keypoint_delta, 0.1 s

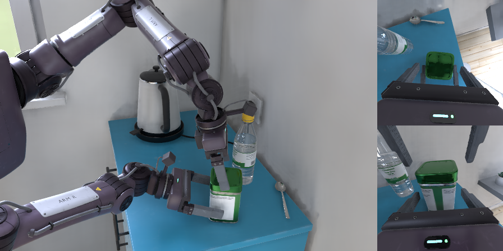R 74 564 659, 97 26 -1, -1 0 -100, 106. L 89 479 658, 26 97 -2, -10 0 -99, 104. Camera 614, 0 48 88, 100 -1 0

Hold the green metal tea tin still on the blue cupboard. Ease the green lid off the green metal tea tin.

R502501500499500460500500540 L501514500500499500500500500
